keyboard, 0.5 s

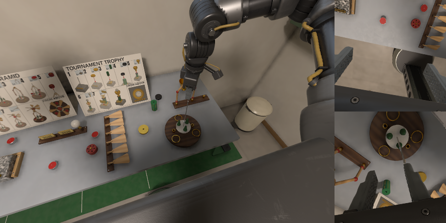R 94 433 410, -1 100 1, -33 1 -95, 42. L -529 240 205, 0 100 0, 96 0 30, 110. Base. Head -17 54. Camera 1490, 0 81 58, 100 0 0

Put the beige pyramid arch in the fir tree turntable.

R> d14 f33 w118 q26 l1 z4
